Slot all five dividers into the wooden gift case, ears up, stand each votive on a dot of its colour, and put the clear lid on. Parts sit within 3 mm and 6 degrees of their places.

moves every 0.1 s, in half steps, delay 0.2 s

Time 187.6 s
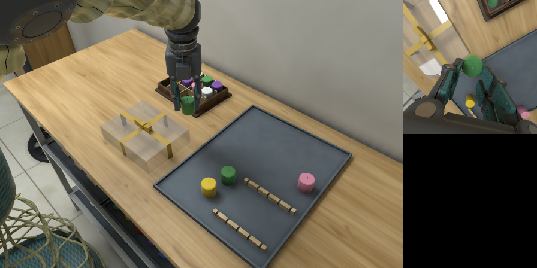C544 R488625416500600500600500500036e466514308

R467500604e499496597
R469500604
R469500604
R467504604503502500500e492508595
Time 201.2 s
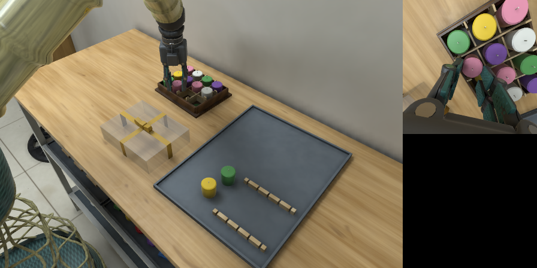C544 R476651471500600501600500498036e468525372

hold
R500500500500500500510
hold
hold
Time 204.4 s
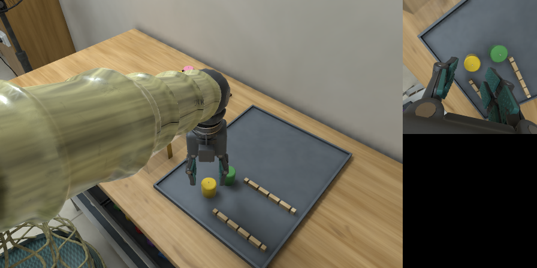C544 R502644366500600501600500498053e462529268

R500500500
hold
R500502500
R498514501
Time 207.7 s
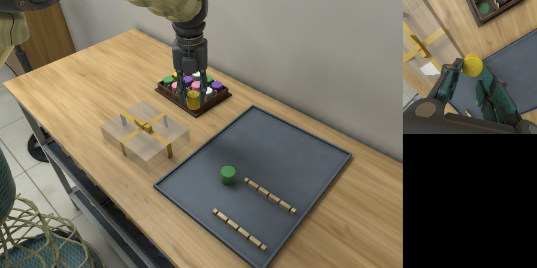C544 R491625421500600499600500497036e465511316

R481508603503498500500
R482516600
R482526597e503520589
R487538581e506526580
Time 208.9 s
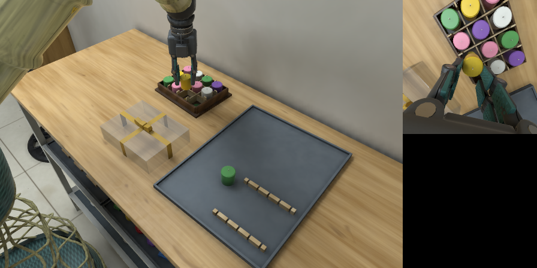C544 R484639462500600501600500498036e468520359

R497526500
R499536498
R500540500502500499500
R500540500
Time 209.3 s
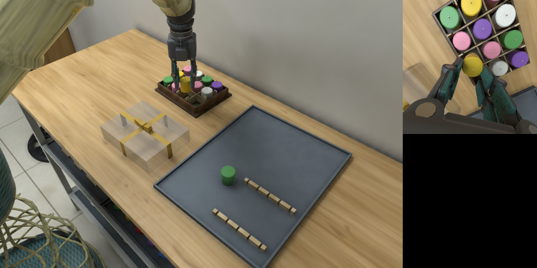C544 R484643461500600500600500498036e468520361

R500534500
R500526500
R498518501
R498508501
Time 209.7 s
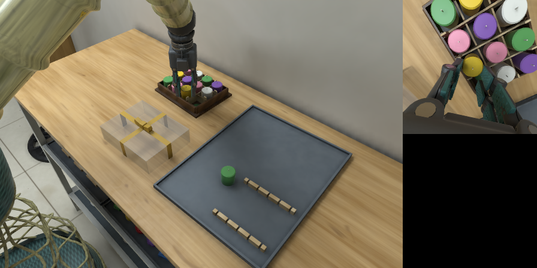C544 R484651461500600501600500498036e470523364

hold
hold
R499500498500500500511
hold
hold
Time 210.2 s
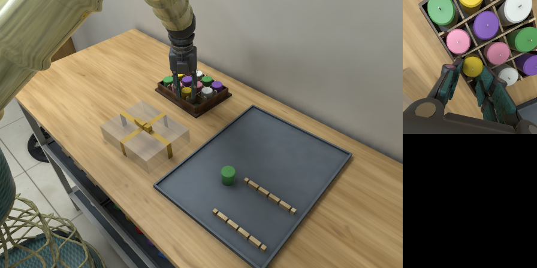C544 R484652462501600501600499498036e470524365

hold
R498488501
R500466500e498490484
R505444489500500500507e498482467
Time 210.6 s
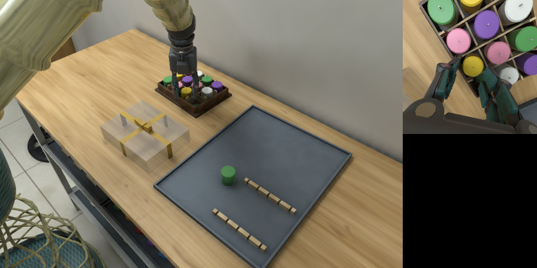C544 R484653461501600501600499498047e470524365

R512434469e495472449
R518438447e496470431
R525450422498500501500e500476416
R533466409e503484409
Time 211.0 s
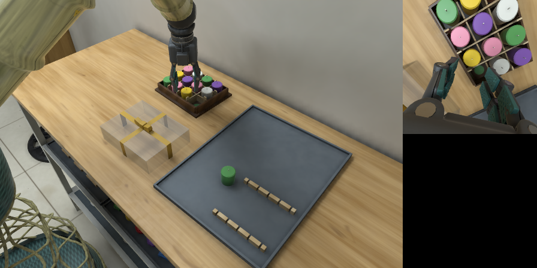C544 R485642458501600501600499498054e469520358

R534480404e504490408
R532490402498498501500e504496408
R534496404e504500410
R535498402e502504412
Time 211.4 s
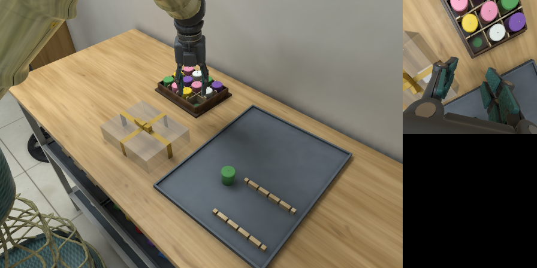C544 R491634440500600501600500498054e470516338

R534500401e501506410
R534500401e498510410
R534500401499498498500e495512412
R534504404e493514413
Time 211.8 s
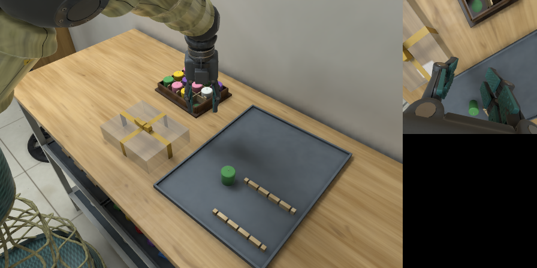C544 R499633418500600501600500499054e470516317

R534506404e492518414
R534510404e491524417
R534518404e492526421
R529530414497498500500e496528436
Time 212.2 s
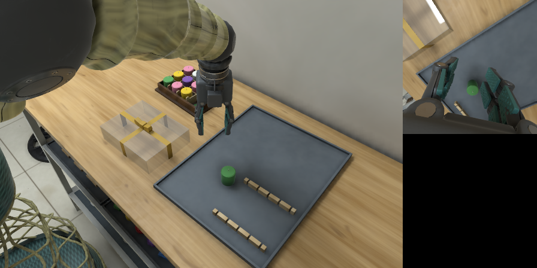C544 R507634396500600502600500500054e469520297

R523540433e503528456
R516546454
R508542477
R503532490
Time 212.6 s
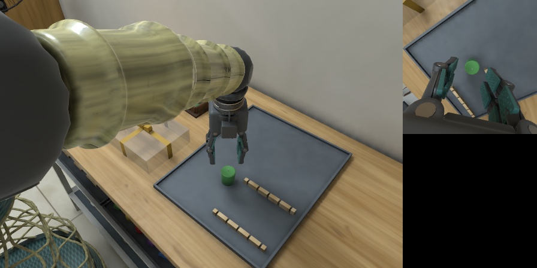C544 R513640378500600501600500501054e468527281

hold
hold
hold
hold
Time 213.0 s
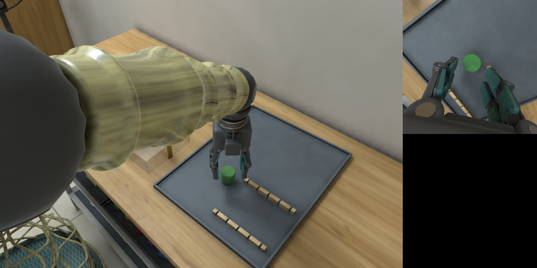C544 R515647375500600500600500501054e470529281

hold
R498500501
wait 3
R498512501
R500526500
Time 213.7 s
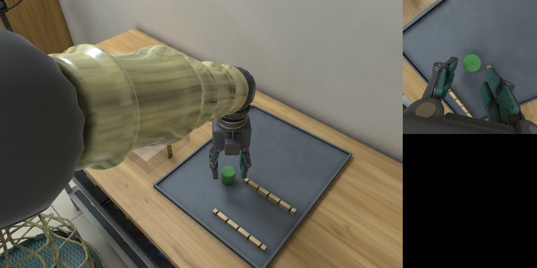C544 R515647375501600500600499501054e470529281

R500528500
R498520501
R498510501
hold
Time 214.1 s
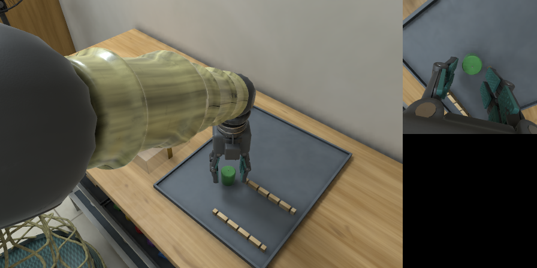C544 R515652375501600500600499501054e471530283

hold
R498498501500500500460
R498500501500500500460
R498500501500500500460
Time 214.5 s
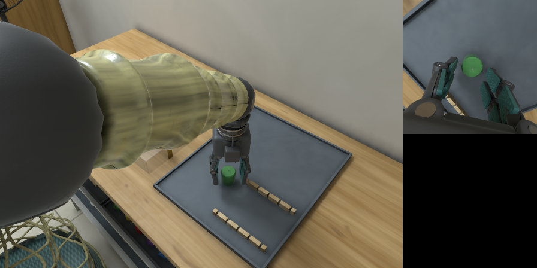C544 R515653375501600500600499501054e472530283

R500498500500500500460e501506494
R500498500500500500490
R500500500500500500490
R498500501500500500490
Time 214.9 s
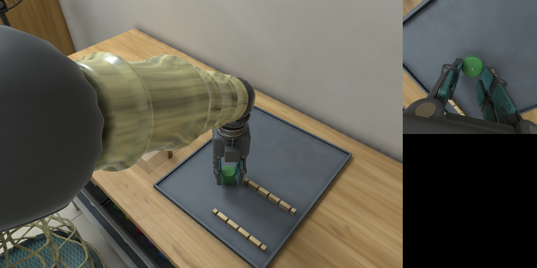C544 R515653375501600500600499501036e472530283

hold
hold
hold
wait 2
R500476500
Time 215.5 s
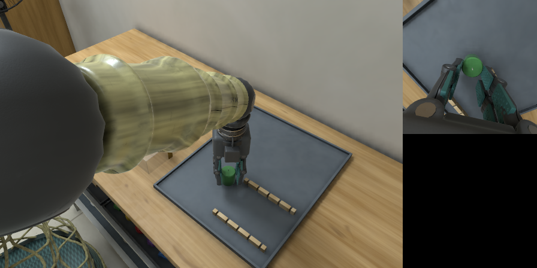C544 R515653375500600500600500501036e472531282

R498452501
R496428508e478480487
R494416519e478476494
R488418538498502501500e482468516
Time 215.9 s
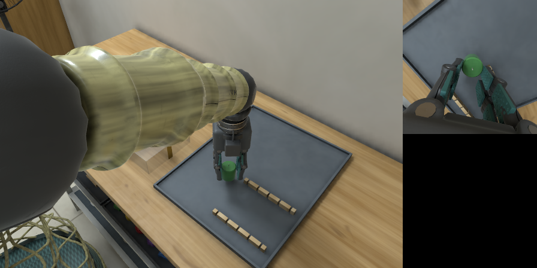C544 R514646375501600501600499501036e470529281

R485428561
R479446580
R473464589
R472478594e508478576
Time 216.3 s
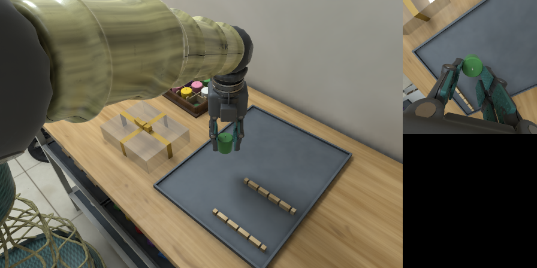C544 R512629385500600500600500500036e466522284

R474488596503502500500e511486576
R475496598e510486582
R473498599e508488586
R470500598e505490585
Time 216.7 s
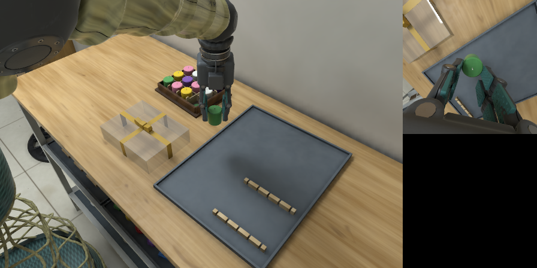C544 R506625405500600500600500499036e467516302

R472500597e504494586
R472504597502502499500e504498586
R475510598
R474518596
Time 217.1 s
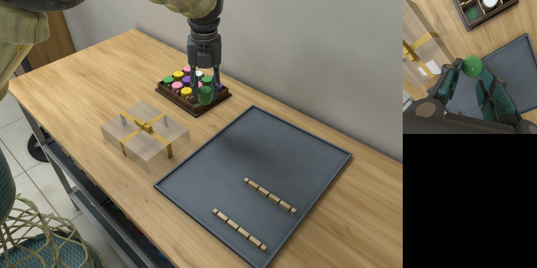C544 R499625427500600500600500499036e468514322

R474526590
R479536573
R485544553e510524555
R492544530
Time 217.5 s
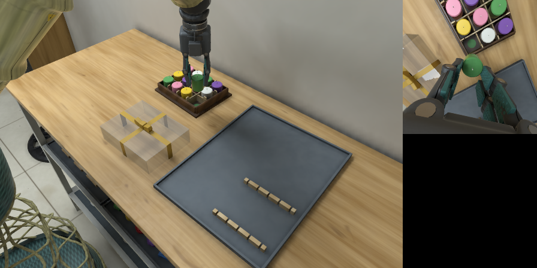C544 R494629447500600500600500499036e468515342

R498538514
R499520506
R498506501
hold
